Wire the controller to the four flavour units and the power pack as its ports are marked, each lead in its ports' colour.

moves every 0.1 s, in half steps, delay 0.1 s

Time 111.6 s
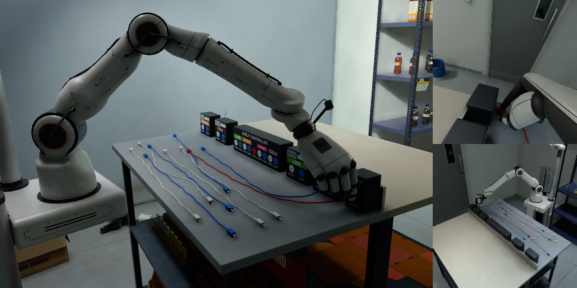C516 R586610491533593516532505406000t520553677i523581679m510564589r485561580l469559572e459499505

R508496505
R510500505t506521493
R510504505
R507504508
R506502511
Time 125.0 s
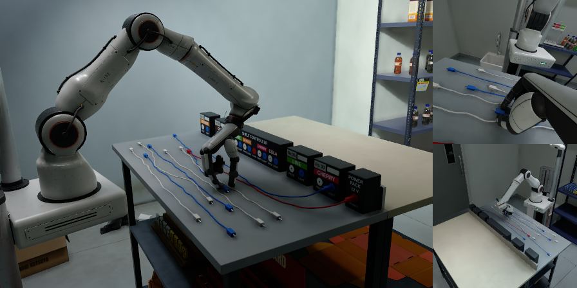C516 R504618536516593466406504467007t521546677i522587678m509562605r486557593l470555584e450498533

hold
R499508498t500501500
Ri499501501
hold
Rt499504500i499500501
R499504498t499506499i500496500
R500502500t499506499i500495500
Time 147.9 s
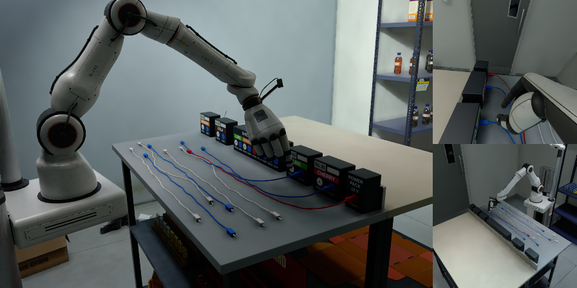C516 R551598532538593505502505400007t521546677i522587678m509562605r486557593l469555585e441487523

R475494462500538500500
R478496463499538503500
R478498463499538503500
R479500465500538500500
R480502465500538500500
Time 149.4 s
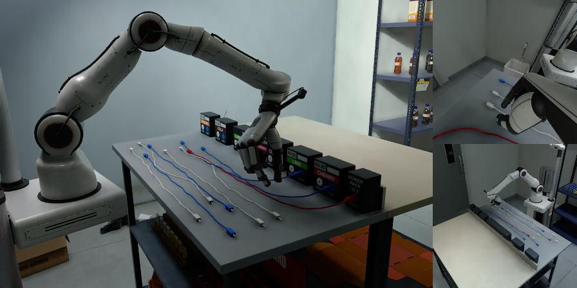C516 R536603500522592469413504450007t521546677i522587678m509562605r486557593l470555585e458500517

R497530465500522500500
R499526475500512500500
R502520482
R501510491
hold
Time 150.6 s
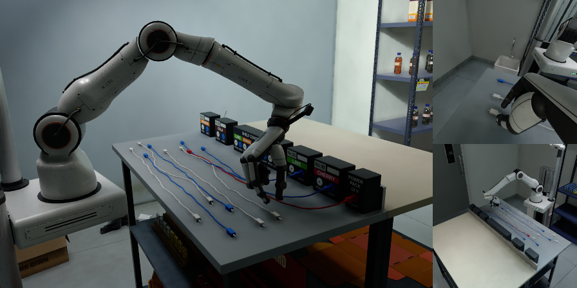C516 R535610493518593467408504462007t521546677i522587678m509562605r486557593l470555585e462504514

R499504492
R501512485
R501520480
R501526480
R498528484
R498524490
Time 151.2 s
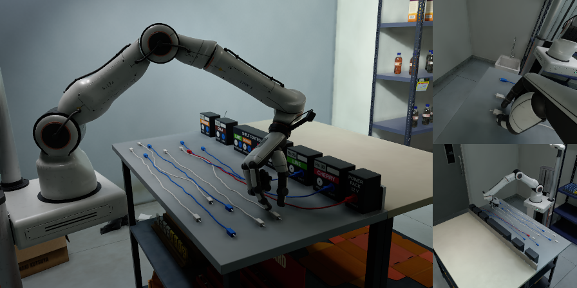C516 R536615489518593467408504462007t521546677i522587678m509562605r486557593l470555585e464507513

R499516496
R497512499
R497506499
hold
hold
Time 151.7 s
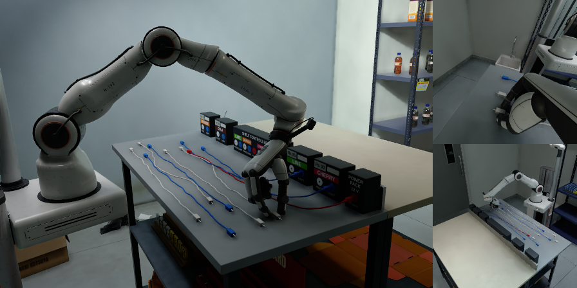C516 R536618488518592466407504462006t521546677i522586678m509562605r486557593l470555585e465508513

R499502498t500505500i500497501
R499500498
Rt500505500i500496500
Rt500505500i501493500
Rt500502500i501495500
Rt500504498i501494498m500500499l500500499
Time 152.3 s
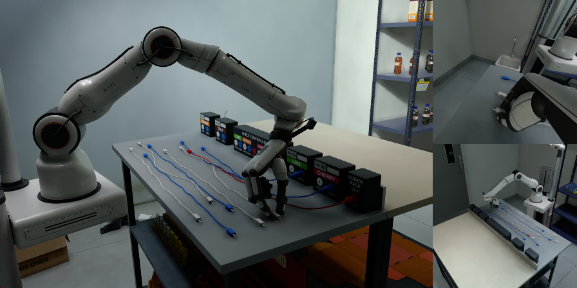C516 R536618488518593466407504462000t521551677i523582679m509562605r486557593l470555585e465508513

Rt501509497i501490496m500499495r500500496l500501497
Rt501513496i502487495l501501496
R498498501t501513496i502488496m500500495r500500496l501501496
R498490501t501514496i502488496m500500495r500500496l501501496
R498478501t501511497i501489497r500500496
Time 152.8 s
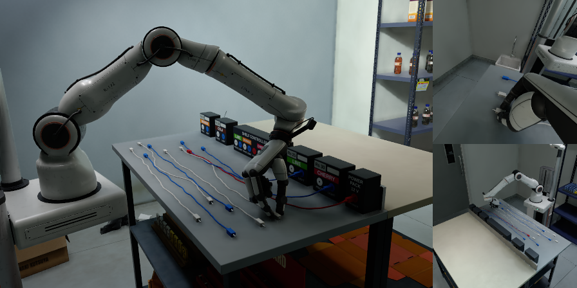C516 R536618488518593467408504462000t521552677i523581678m509562600r486557589l470556580e465507513

R499464503500494500500t501507498i501493498m500500496r500501496l501501497
R500458504500486500500t501506498i501494498m500500496r500501496l500501497
R502456510500478500500m500500496r500501496l500501497
R505458513500470500500m500501497r499501497
R508464516500464500500t501508498i501493498m500501498r499502498l500501498
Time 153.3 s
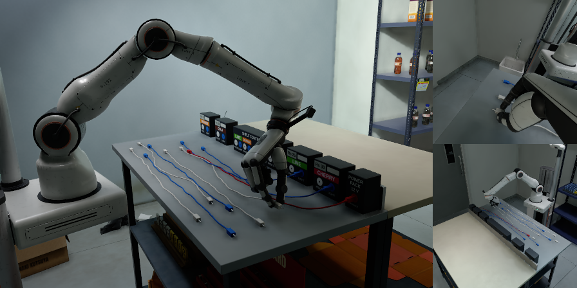C516 R537609490522593470413504450000t521551677i523581678m509562593r486558583l470558575e459500514

R510470520500464500500t501509497i501492497m500501497r499502498
R511474524497462499500t501510497i501490497l500501498
R513478523497462499500t501512497i501489497r500502498
R513484523500464500500t501510497i501491497m500500498
R515486522500464500500t502511497i502489497
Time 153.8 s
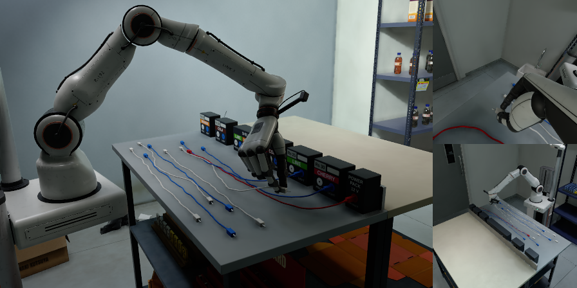C516 R541602496531593479437504423000t521552677i523581679m509563590r486561580l469559573e450492516

R515490522499462498500t501510497i501490497
R515494524499462498500t502511497i502489497
R515496524500462500500t501513496i502488496
R515498522500462500500
R517500522502462499500
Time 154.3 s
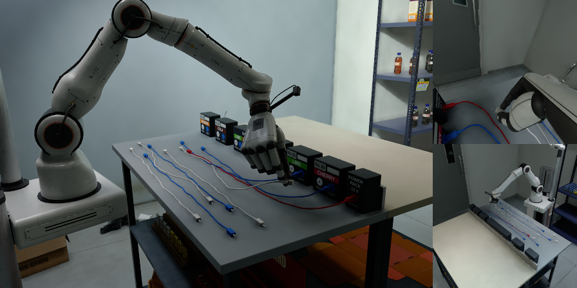C516 R547601503536593491468504405000t522552677i523581679m509564589r486561580l469559573e444488516

R517502522502462499500
R519504523499462498500
R519506523499464498500
R521510522502462499500
R523512521502462499500
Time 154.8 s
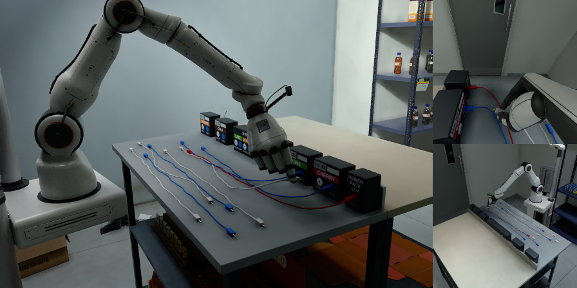C516 R552602510537593503500504400000t521552677i523581679m509564589r486561580l469559573e441486516

R524516519499464498500
R526520518499466498500
R525520516501470497500
R522520513502478499500
R517522511
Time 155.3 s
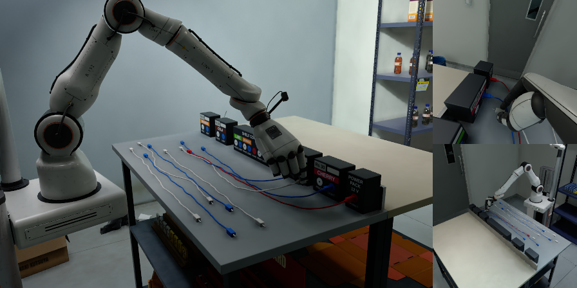C516 R559608516534593516533504406000t521552677i523581679m509564589r486561580l469559573e442486514

R514518508501498497500
R508508504t502511497i502490497m500501500r500500499
Rt502508498i501494498
R497498499500500500500t501506498i500495498m500500501r499500500
R497498499m500499502r500499501l501499501
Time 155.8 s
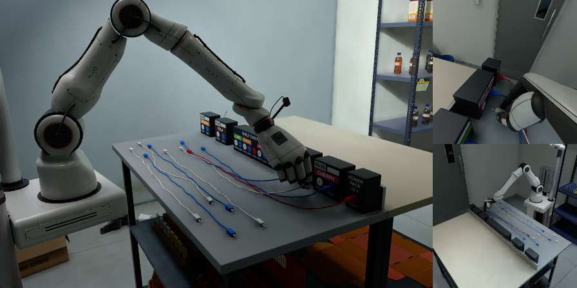C516 R562612518533593518538505407000t522552677i523581679m509564589r486561580l469559573e445488515

Rm500499503r500499502l501499502
hold
hold
hold
R499496498
hold
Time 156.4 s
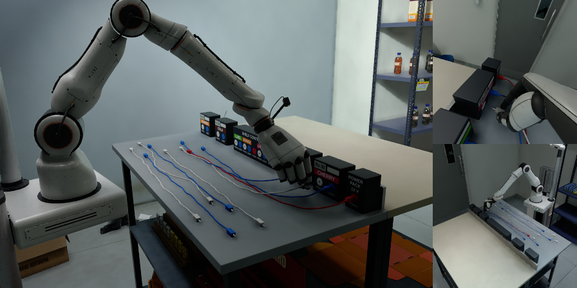C516 R562612518533593518538505407000t522552676i522582678m509563592r486560582l469558574e445488515

hold
R497498499
hold
R503498501
R510498505500498500500
R516496509500496500500
R519494510499494498500
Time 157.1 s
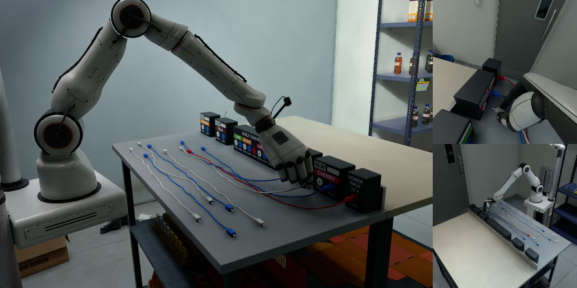C516 R564612519533593518539505408000t522552676i522582678m509563592r486560582l469558574e447489515

R514496510
R511498507
R508498505
R506498504
R503498503
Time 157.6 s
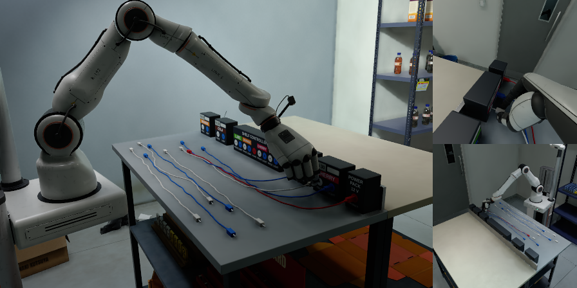C516 R568611521533593519541504409000t522552676i522582678m509563592r486560582l469558574e448491516

R503496501
R503498501
R500498500
Rt500507498i501493498
Rt500508498i501491498m500500499
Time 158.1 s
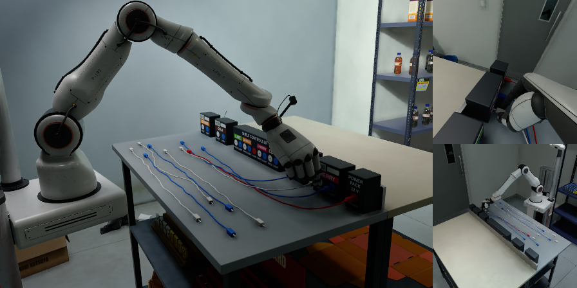C516 R569611521533593519540504409000t522552676i522582678m509563592r486560582l469558574e449491516

Rt500506498i501493498
Rt501508498i502491497r500501499l500500499
R501500502t501509498m500500499r500501498
Rl500501498
R501500504t501511497i501490497m500501498
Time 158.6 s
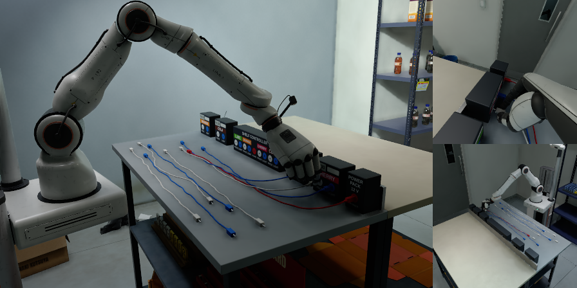C516 R569611521533593519540504409000t521552677i523581678m510563591r486561581l469558573e449491516

R504500505t502513496i502487496
R507500506t502515495i502486495
R507498506t503516495i503483495
R507498508t503517494i503482493r499501499
R509498507t504518494i503481493
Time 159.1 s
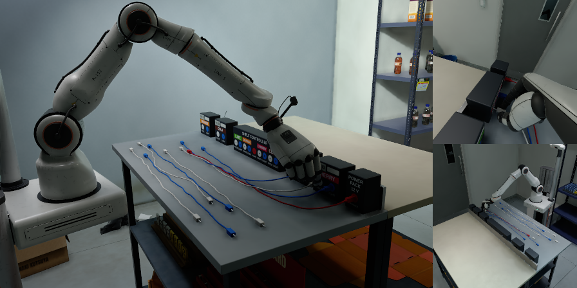C516 R569612522533593518540504408000t520553676i523581679m510564589r486561580l469559572e450492517

R510498509
R510498509
R510500509
R512500508
R512498510
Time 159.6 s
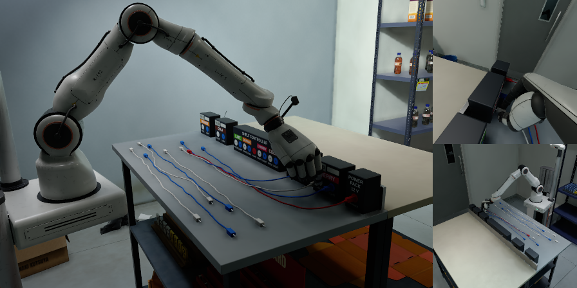C516 R570612522533593518540504408000t519553676i523581678m510564589r485561579l469559572e451493517

hold
R511500511
hold
hold
R511498513
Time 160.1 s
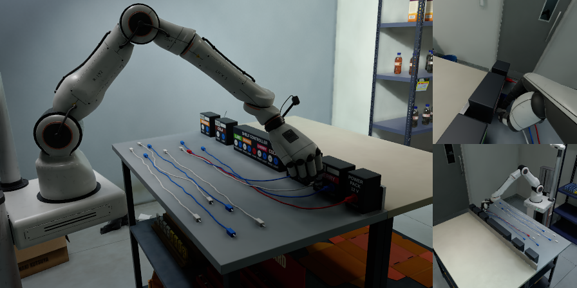C516 R571612522532593518540504408000t519554676i522582678m510564589r485561579l469559572e451493517

R510494515
R512494515
R515494511
R517500511
R517504511
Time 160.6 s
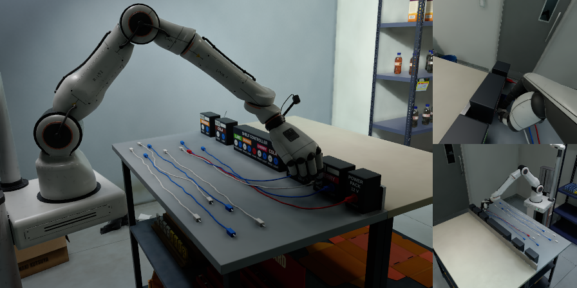C516 R571611522532593518540504408000t518554676i522582678m510564589r485561579l469559572e451493517

R516506513
R514504516
hold
R514500514
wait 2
R504500505t505512496i503485495
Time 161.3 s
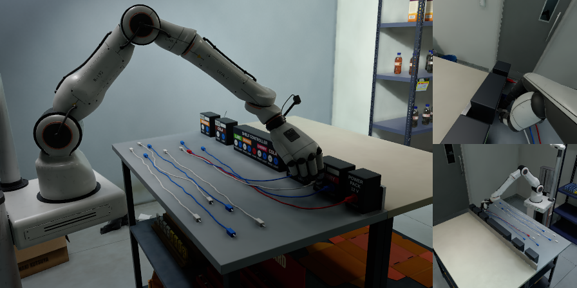C516 R572611523532593518539504408000t517554676i522582678m510564589r485561579l469559572e451494517

R497498499t502504499i501495499
R497500499502498499500t499500500i500501500
R497500499t499499500i500502500
R490500497500500500500t499499500
R480500492500504500500t500498500i500502500
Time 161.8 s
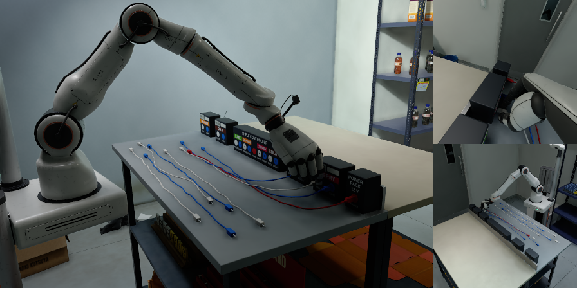C516 R571611523532593519540504409001t517552676i523584679m510564589r485561579l469559572e450492517

R475500490t499498500i499502500
R477502489500504500500t500498499
R484508491
R490514495t502499500m500501504r500500504l500499502
R495512498t503498501i500500499m500498509r500497508l501497507
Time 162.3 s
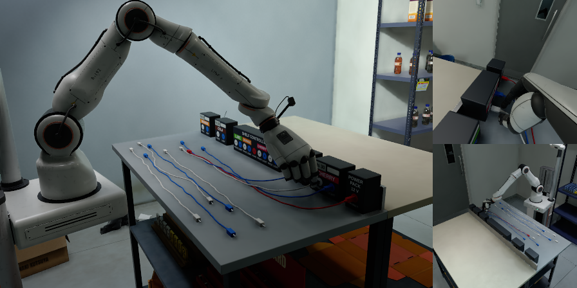C516 R566613520533593518538504407004t517550675i522586679m510564589r485561579l468559572e449491516

Rt503498501m500495509r501498505l500498505
Rt503499501i500499500m499498509r500497508l501498508
Rm499502505r500498506l501499506
Rt501502500i500498500m499501507r500498507l502499506
Rt501505500i501494500
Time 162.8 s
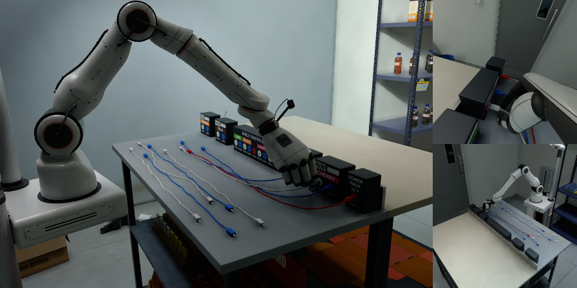C516 R566614520533593518538504407005t521548677i522586678m509563602r486557591l469556583e449491516

Rm500499503r500500502
Rt500504500i500495500
Rt500504500i501494500
Rt500504500i501494500
Rt500504500i501494500
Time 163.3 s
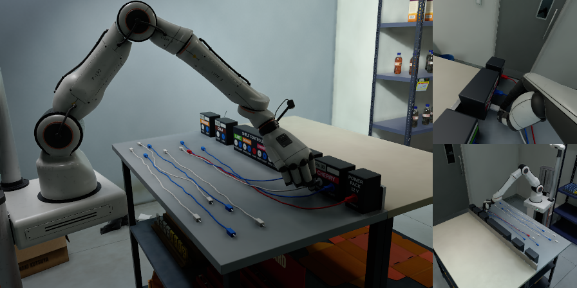C516 R566614520533593518538504407000t521554677i523579679m509562605r486557594l470556585e449491516

Rt500504499i500494498
Rt501511497i502487496m500500497r500501497l500500497
R498498501t501518494i503481493m500499495r500500496
Rt502520493i504479492r500500496l501500496
Rm500500495r500500496l501501496
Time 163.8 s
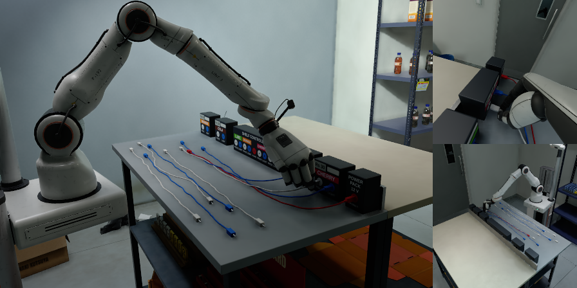C516 R566614520533593518538504407000t521556677i523577679m509561602r486557591l470556582e449491516

Ri504479492m500500495r500500496
Rt502520493i503478492r500501496l501501497
Rm500500496r500501496l500501497
Rm500500496r500501496l500501497
Rm500500496r500501496l500501497
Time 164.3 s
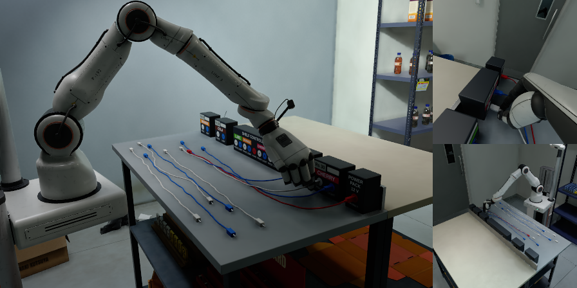C516 R566614520533593518537504407000t521556677i523576679m509561595r486558585l470557577e449491516

R500496500m500501496r499501496l500501497
R503494503
R506492504m500502498r499502498l500501498
R507492508
R510492509
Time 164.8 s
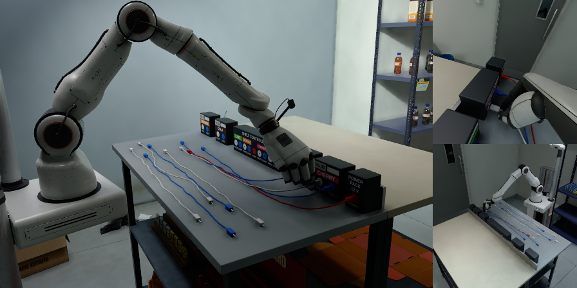C516 R566614520532593517537504407000t520556677i523577679m509563590r486559580l469559573e449491517

R512492510m500501499r500502499
R515492511
R514490514
R514490516
R516490515
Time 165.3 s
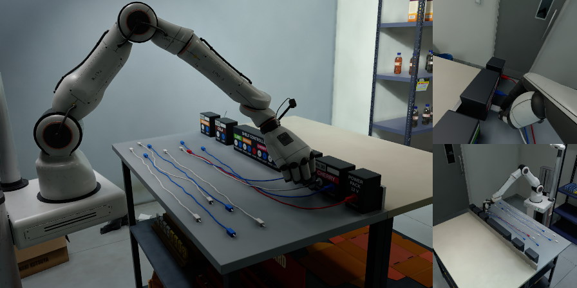C516 R566613521532593517536504407000t519557676i523577679m509564589r486561579l469559572e450492517

R519490512
R518494508
R516496509
R516496513
R516496515
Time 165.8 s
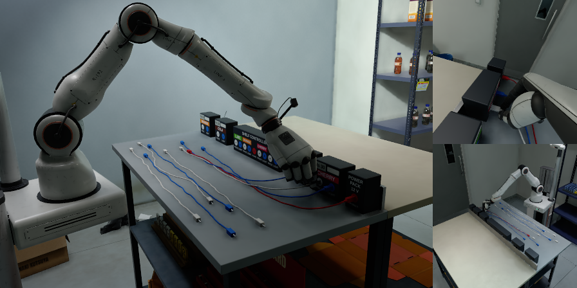C516 R567613521532593517536504407000t519557676i523578680m509564589r486561579l469559572e450493517

R516494515
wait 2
R507496506t504516494i504479492m500500501r500500501l500500501
R497498499t503506497i502491496m500501505r500499502l501499502
R495500498t502494500i500504498m500496510r500498507l501498506
Rt501490500i498512500m500498514r500497508l501497507
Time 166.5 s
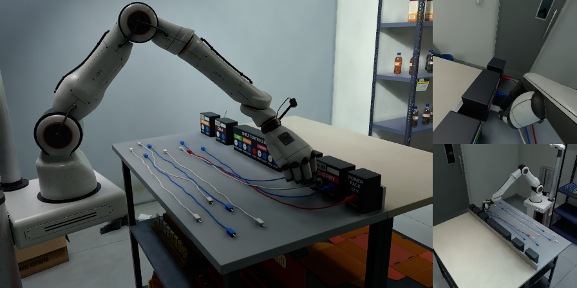C516 R567613521533593517537504407000t520557676i523578679m509564592r486561581l469559574e449492517

Rt501488501i499509499
R500492500t501493501i499507500m500501506
R504482505t500498501i500501500r500500503l501500502
R505468509r500500503l501500502
R494460502500508500500t500501500i500499500r500500503l501500502
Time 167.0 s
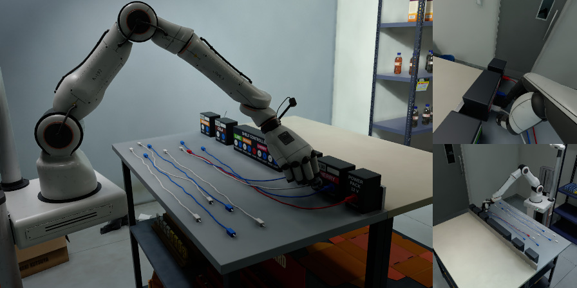C516 R568611522533593518538504407008t521546677i522588678m509562605r486558589l469556581e448491517

R478458491500516500500r500500503l500500503
R465458481502526499500
R457464477500534500500r500499502
R455472476500536500500
R457478476500538500500
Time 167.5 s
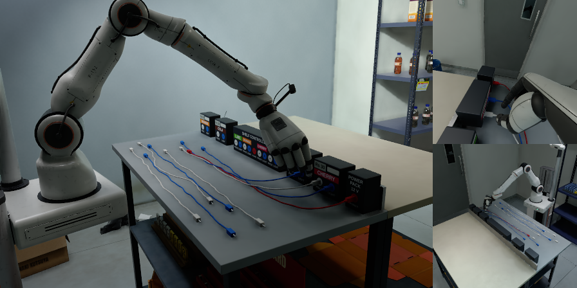C516 R562601518536592512520505402006t521547677i522587678m509562605r486558593l469556584e443487517

R459484475501538502500
R459490477499538503500
R459494475499538503500
R461496476501538502500
R463496475501538502500
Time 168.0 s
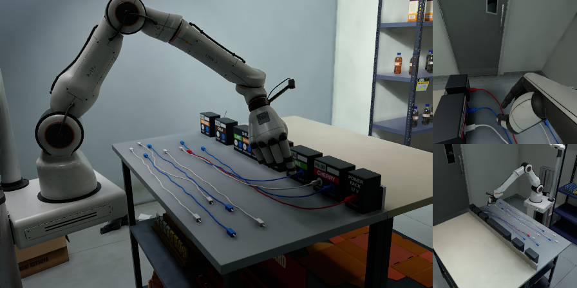C516 R550597511538592497481505402006t521547677i522587678m509562605r486557594l469556584e442487518

R463498475501538502500
R463502475500538500500
R463502475498538501500
R462504473499538503500
R464506473501538502500
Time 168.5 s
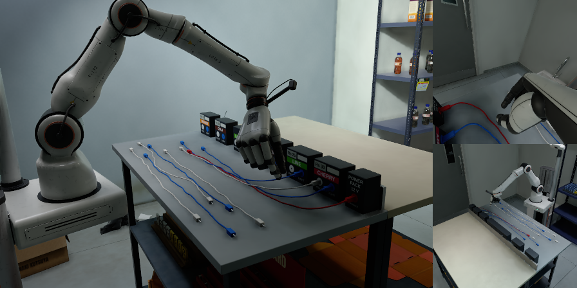C516 R540597504535592484448505414006t521547677i522587678m509562605r486557594l469556584e445488517

R464508473500538500500
R464508471500538500500
R465512468501538502500
R464516466501538502500
R466520466500536500500
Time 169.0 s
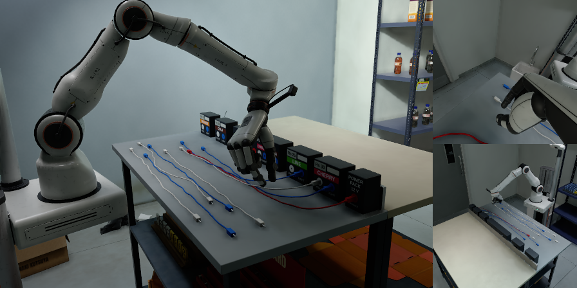C516 R530600496527593473421505438006t521547677i522587678m509562605r486557594l469556584e449491515

R467524463500534500500
R476528464501530502500
R484530468501524502500
R493528475
R498522484500502500500
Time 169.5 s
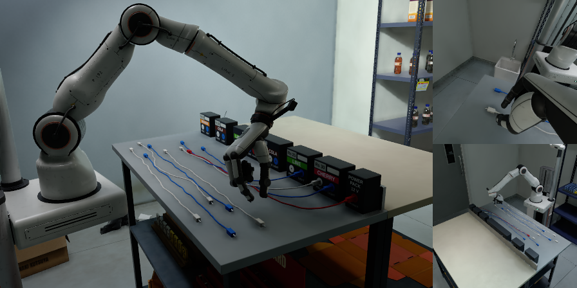C516 R523607487518593467408504462006t521547677i522587678m509562605r486557594l469556584e454495511

R498512490
hold
hold
hold
hold
R499504492
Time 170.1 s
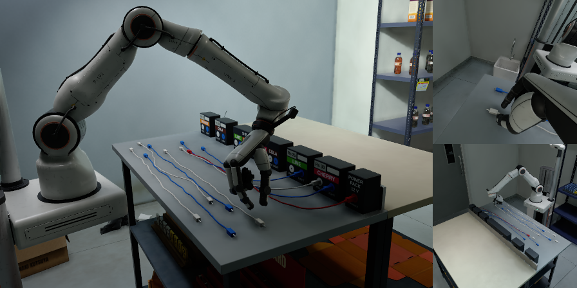C516 R523610485518593467408504462006t521547677i522587678m509562605r486557594l469556584e454495510

R500512483
R502520478
R502526476
R499526481
R498526490
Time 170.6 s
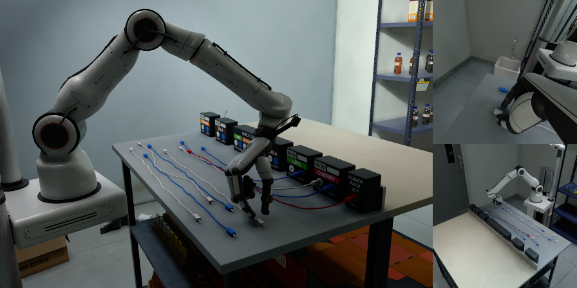C516 R524616480518593467407504462006t521547677i522587678m509562605r486557594l469556584e457498509

R499518496
R499512498
hold
hold
Rt500506500i500496501
R498500501
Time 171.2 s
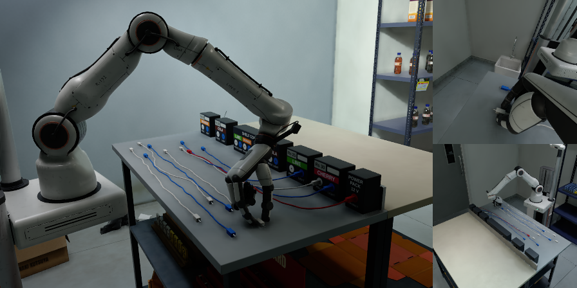C516 R524618479518593467408504462006t521547677i522586678m509562605r486557594l469556584e458499509

Ri500495500
Rt500505500i501492500
Rt500504498i501494498
Rt501508497i502490497m500500496r500500497l501500498
Rt501513495i502487494r500500496l501501496
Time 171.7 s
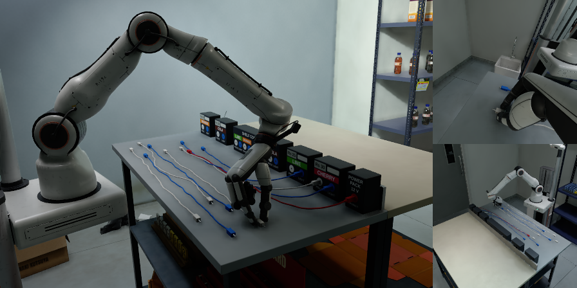C516 R524618479518593467408504462000t522551677i523581679m509562605r486557594l469556584e458499509

Rt501514496m500500495r500500496
Ri502487496m500500495r500500496l501501496
R498490501r500500496l501501497
R498478501m500500496r500501496l501501497
R498460507500494500500t501511496i501489496m500500496r500501496l500501497
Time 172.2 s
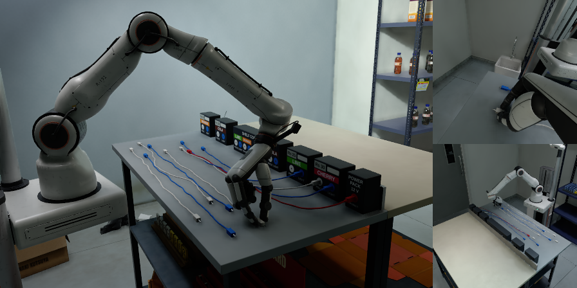C516 R524617479518593467408504462000t522552677i523581679m509563598r486557587l470557578e457498508

R500446517500486500500t501508498i501493498m500500496r500501496l500500497
R501440532500478500500t501507498i501494498m500500496r499501496l500501497
R503444544500470500500t501509498i501493498m500500496l500501497
R505454554497464499500t501510497i501491497m500501496r499502498
R505466558497464499500t501512497i501489497r500502498
